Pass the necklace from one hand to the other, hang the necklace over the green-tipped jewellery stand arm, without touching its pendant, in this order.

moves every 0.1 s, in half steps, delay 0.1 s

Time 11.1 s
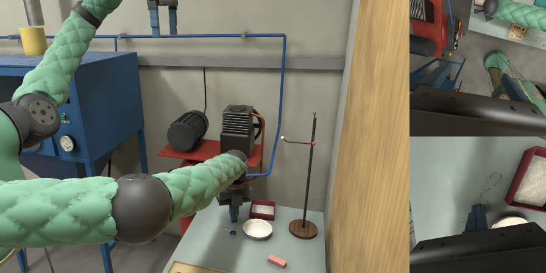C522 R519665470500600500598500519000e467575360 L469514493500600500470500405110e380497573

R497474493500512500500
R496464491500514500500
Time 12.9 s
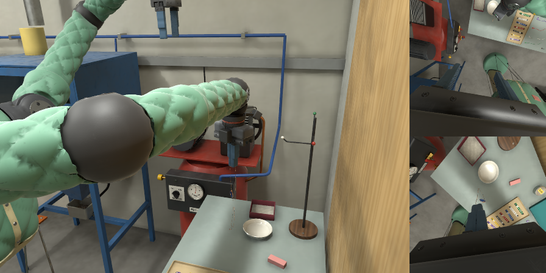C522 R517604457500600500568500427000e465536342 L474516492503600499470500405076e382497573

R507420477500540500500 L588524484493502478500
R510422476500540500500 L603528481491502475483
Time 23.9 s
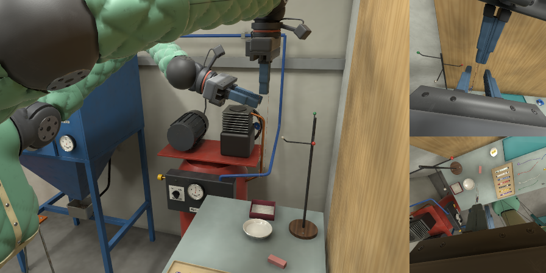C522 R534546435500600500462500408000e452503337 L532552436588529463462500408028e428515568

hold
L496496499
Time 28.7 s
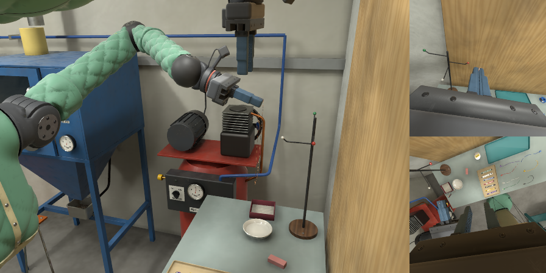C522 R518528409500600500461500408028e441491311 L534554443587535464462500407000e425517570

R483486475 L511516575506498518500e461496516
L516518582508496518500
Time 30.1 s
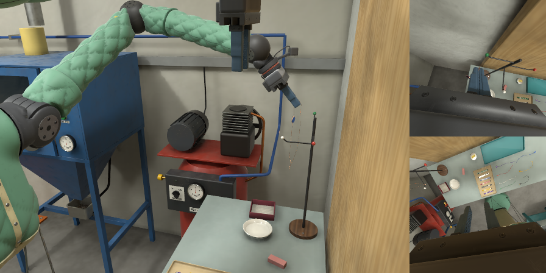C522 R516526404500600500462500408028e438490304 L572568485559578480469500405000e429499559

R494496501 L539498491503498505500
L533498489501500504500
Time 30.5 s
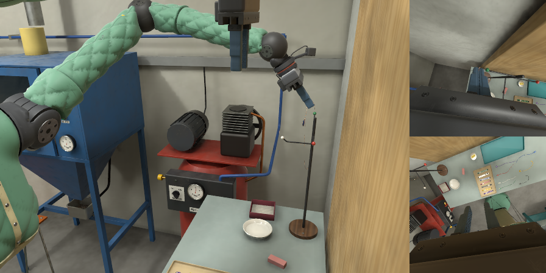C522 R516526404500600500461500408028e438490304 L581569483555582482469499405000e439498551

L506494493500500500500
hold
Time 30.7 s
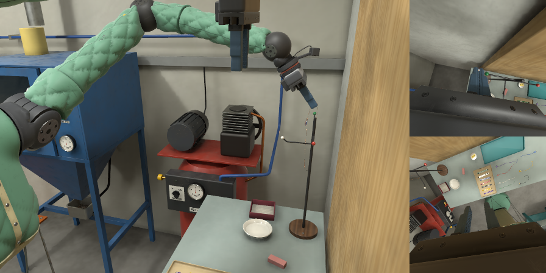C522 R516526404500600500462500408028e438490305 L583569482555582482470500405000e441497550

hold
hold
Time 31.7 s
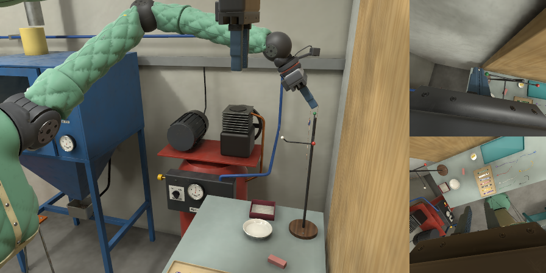C522 R516526404500600500462500408028e438490304 L583569482555582482469500405000e441498550

hold
hold
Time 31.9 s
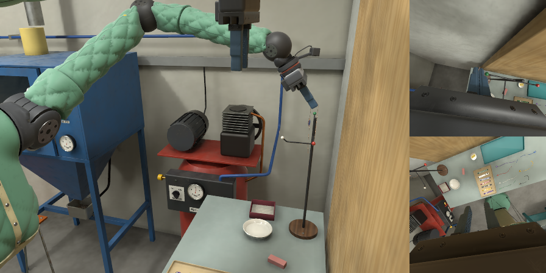C522 R516526404500600500462500408028e438490304 L583569482555582482469500405000e441498550

hold
hold
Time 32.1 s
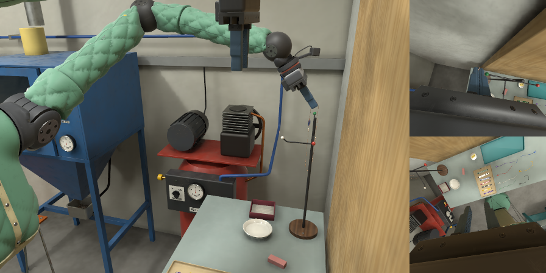C522 R516526404500600500462500408028e438490304 L583569482555582482469500405000e441498550

hold
hold
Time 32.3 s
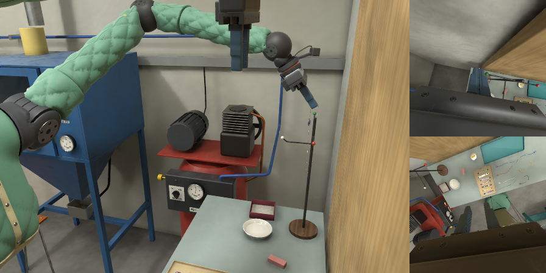C522 R516526404500600500462500408028e438490304 L583569482555582482469500405000e441498550

hold
hold
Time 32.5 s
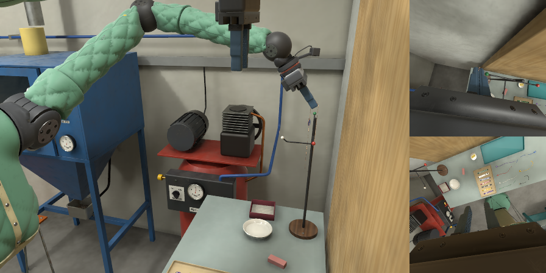C522 R516526404500600500462500408028e438490304 L583569482555582482469500405000e441498550

hold
hold
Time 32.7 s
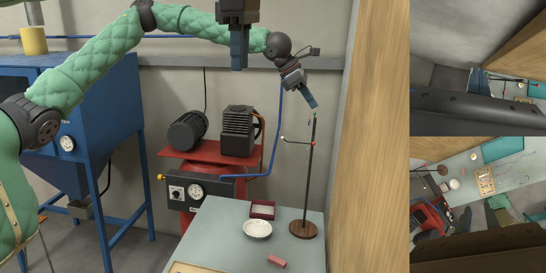C522 R516526404500600500462500408028e438490304 L583569482555582482469500405000e441498550

hold
hold
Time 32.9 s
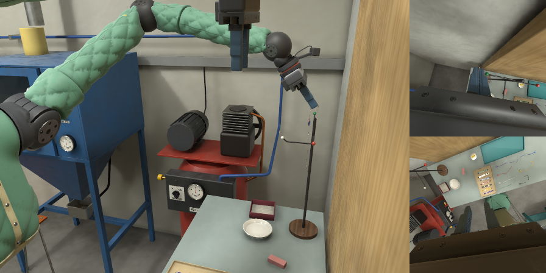C522 R516526404500600500462500408028e438490304 L583569482555582482469500405000e441498550

hold
hold
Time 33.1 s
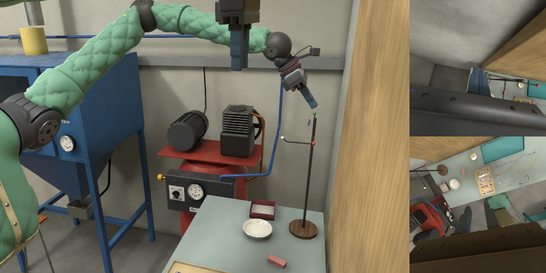C522 R516526404500600500462500408028e438490304 L583569482555582482469500405000e441498550

hold
hold
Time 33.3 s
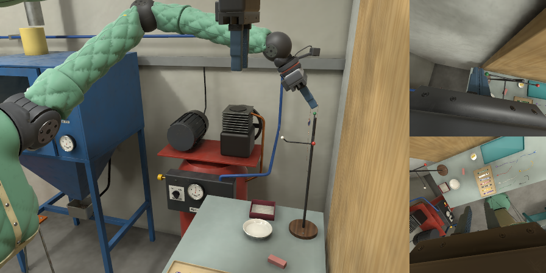C522 R516526404500600500462500408028e438490304 L583569482555582482469500405000e441498550

hold
hold
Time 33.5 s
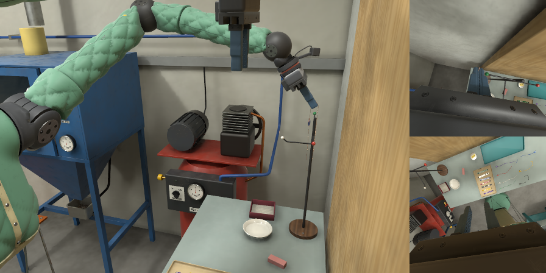C522 R516526404500600500462500408028e438490304 L583569482555582482469500405000e441498550

hold
hold
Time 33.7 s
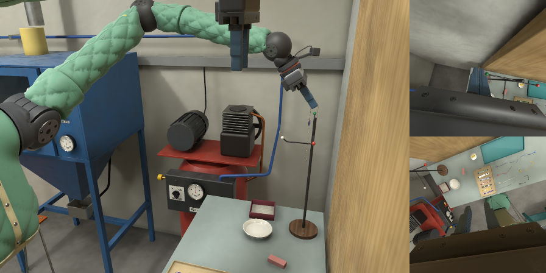C522 R516526404500600500462500408028e438490304 L583569482555582482469500405000e441498550

L496494491
L495494485
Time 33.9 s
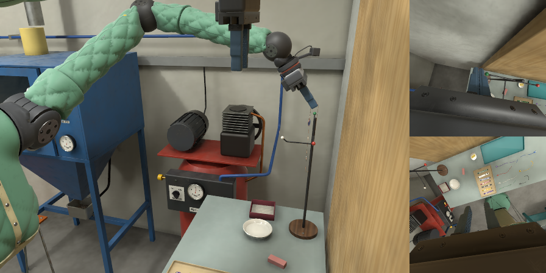C522 R516526404500600500462500408028e438490304 L583569482555582482469500405000e441498550

L493494476e523490473
L490494471e523488471
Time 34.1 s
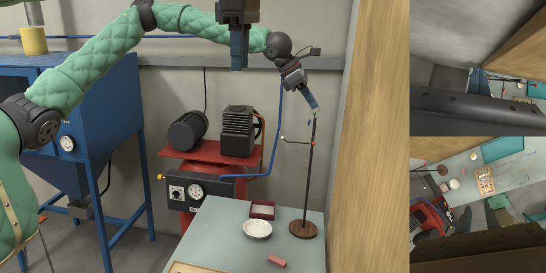C522 R516526404500600500461500408028e438490304 L582569480555582482469500405000e441497549

L487494468e522490474
L487496468e523496479
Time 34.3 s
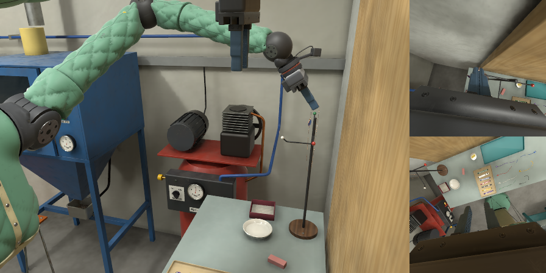C522 R516526404500600500462500408028e438490304 L582569477555582482470500405000e442494547

L488500471e523498479
L486504470e524498477
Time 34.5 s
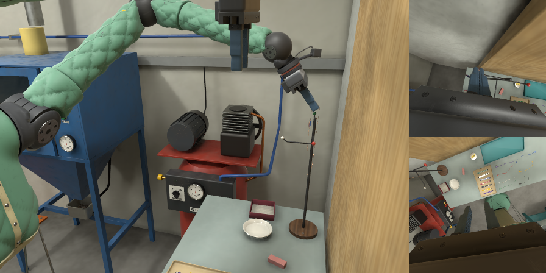C522 R516525404500600500461500408028e438490304 L581569474555582482470500405000e442493545

L488508473e524500477
L488510473e525502479
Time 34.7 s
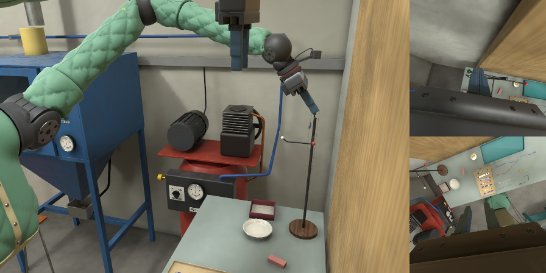C522 R516526404500600500462500408028e438490305 L580570471555582482470500405000e442492543

L489508477
L489504485
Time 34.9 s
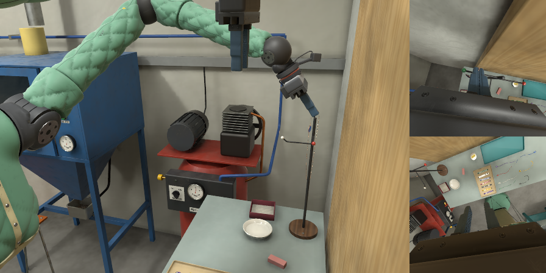C522 R516526404500600500462500408028e438490305 L579572469555582482470500405000e443491542

L485502494500502498500
L479500503497504493500
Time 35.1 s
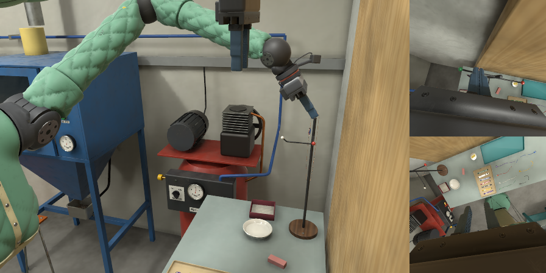C522 R516526404500600500461500408028e438490305 L578572467555582482469500405000e443490541

L467506509494508488500
L456516512493510484500
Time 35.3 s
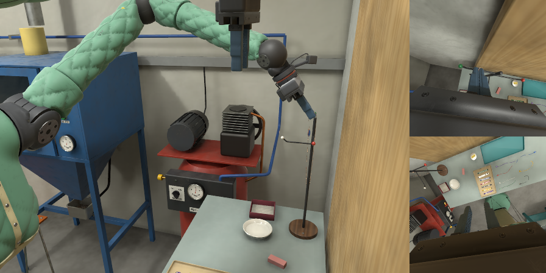C522 R516526404500600500462500408028e438490305 L576573468557580480468500405000e442491543

L452528513490514479500
R496498499 L450540511489516477500
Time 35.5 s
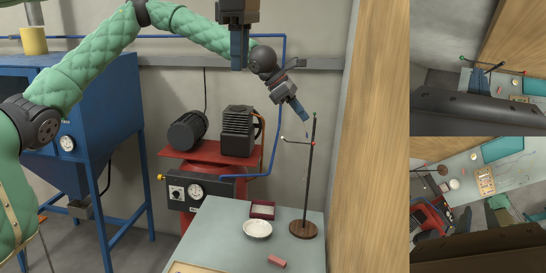C522 R516525404500600500461500408028e438490305 L571575470561575476464499407000e437493549

L456554510489518477500
L461564507488518474500
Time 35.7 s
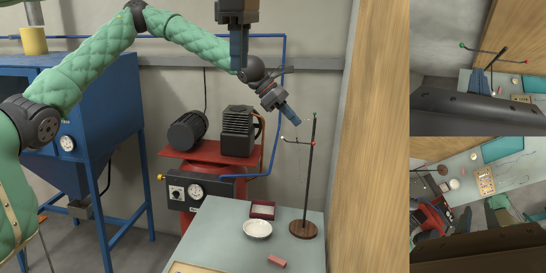C522 R515526404500600500461500408028e438490305 L567580471565569469458499409000e433499556

L472574504489518477500
L482578500490514481500
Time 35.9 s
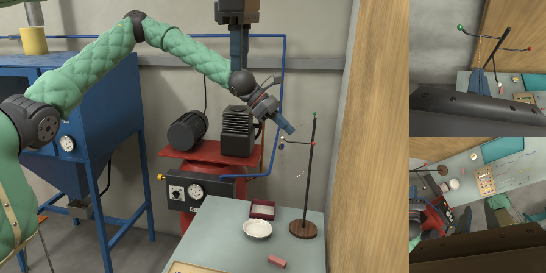C522 R516526404500600500461500408028e438490305 L563588472569561461452499412000e430508563

L490584498493510486500
R497496497 L499580498496506491500
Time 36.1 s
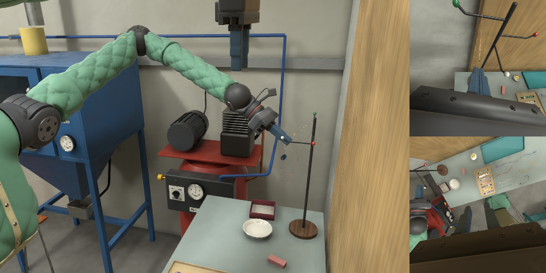C522 R516526404500600500461500408028e438490305 L562597472571556456448499415000e429521570

R495496495 L512570494
L520566492e550524479
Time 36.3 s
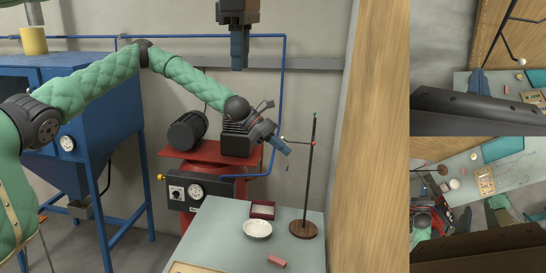C522 R516526405500600500462500408028e438490304 L563605472571553454446500416000e430534574

L527556488e563492461
L532548485e563496461
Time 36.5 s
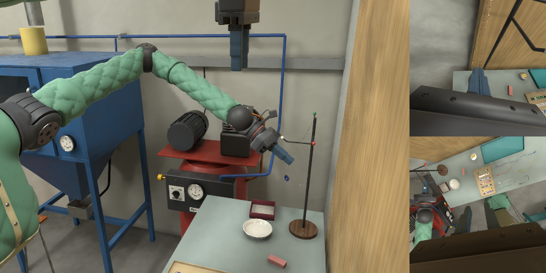C522 R516526404500600500462500408028e438490304 L566613471571553454446500416000e434538573

L527538488e552508469
R498498501 L520528494e540514477
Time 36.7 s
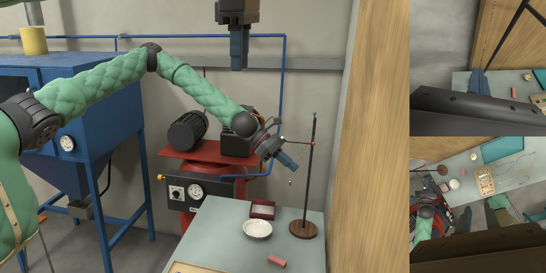C522 R516526404500600500462500408028e438490304 L570618469571553454446500416000e439537570

L509510498e526504484
Le519502488
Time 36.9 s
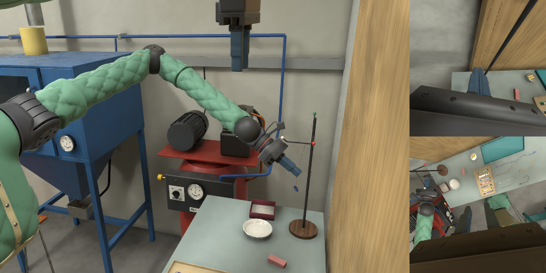C522 R516526404500600500462500408028e438490304 L572621469571553454446500416000e442539568

hold
R495496497
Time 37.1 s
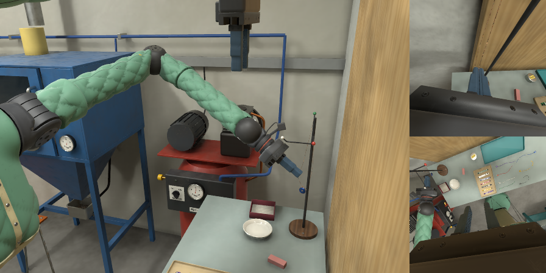C522 R516526404500600500461500408028e438490304 L572621469571553454446500416000e443540568

hold
L498496500
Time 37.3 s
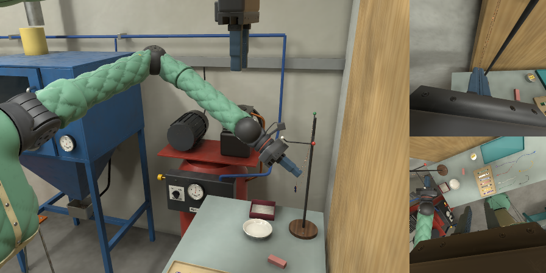C522 R516526404500600500461500408028e438490304 L572621469571553454446500416000e443540568

L500496500
hold
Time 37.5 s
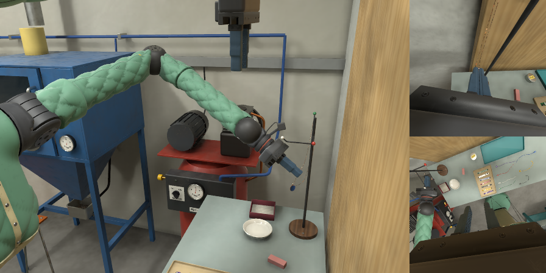C522 R516526404500600500461500408028e438490304 L572621469571553454446500416000e443540568

L498494500
hold
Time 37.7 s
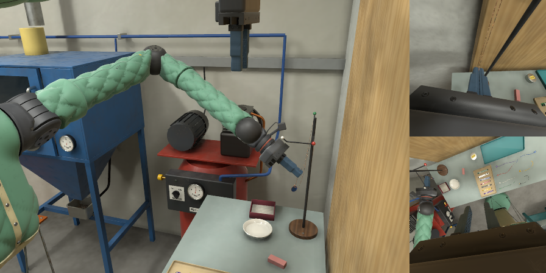C522 R516526404500600500462500408028e438490304 L572621469571553454446500416000e443540568

hold
hold
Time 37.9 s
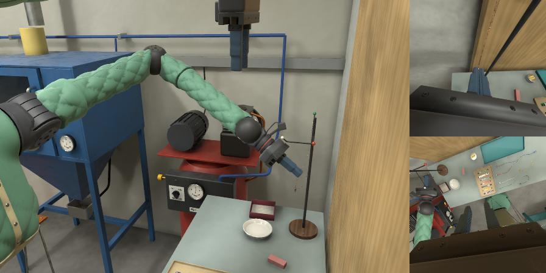C522 R516526404500600500462500408028e438490304 L572621469571553454446500416000e443540568

hold
hold
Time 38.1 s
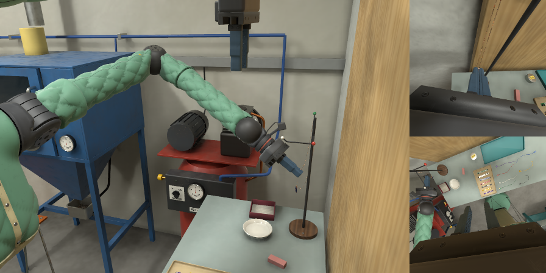C522 R516526404500600500462500408028e438490304 L572621469571553454446500416000e443540568

hold
hold
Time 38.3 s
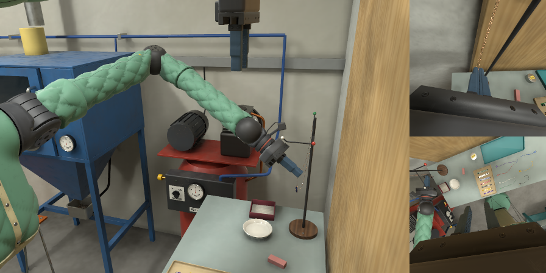C522 R516526404500600500462500408028e438490304 L572621469571553454446500416000e443540568

hold
hold
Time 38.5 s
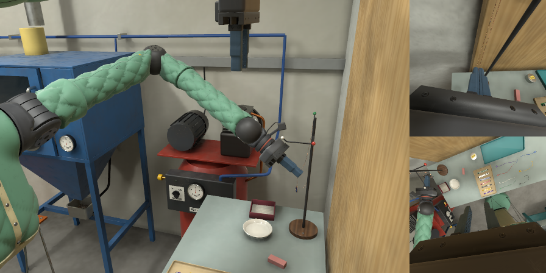C522 R516526404500600500462500408028e438490304 L572621469571553454446500416000e443540568

hold
hold
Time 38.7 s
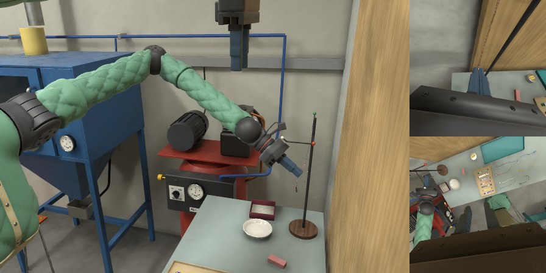C522 R516526404500600500462500408028e438490304 L572621469571553454446500416000e443540568

hold
hold
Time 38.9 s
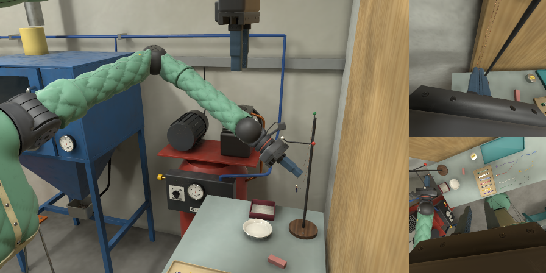C522 R516526404500600500462500408028e438490304 L572621469571553454446500416000e443540568

hold
hold
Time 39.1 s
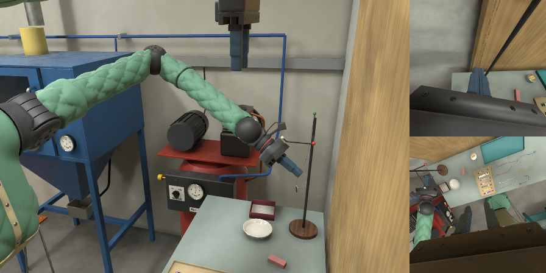C522 R516526404500600500462500408028e438490304 L572621469571553454446500416000e443540568

hold
hold
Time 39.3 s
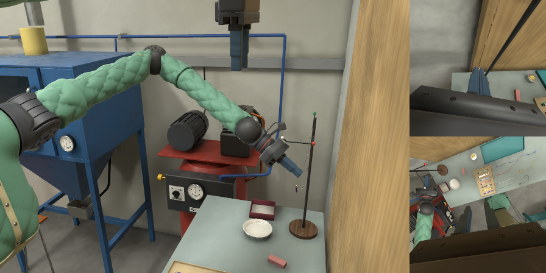C522 R516526404500600500462500408028e438490304 L572621469571553454446500416000e443540568

hold
hold
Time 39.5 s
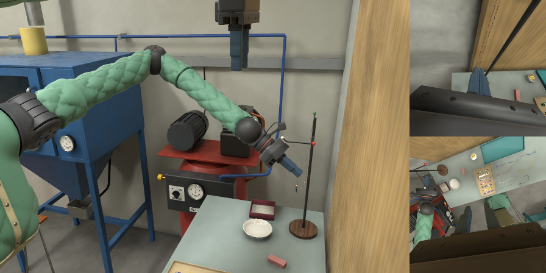C522 R516526404500600500462500408028e438490304 L572621469571553454446500416000e443540568

hold
hold
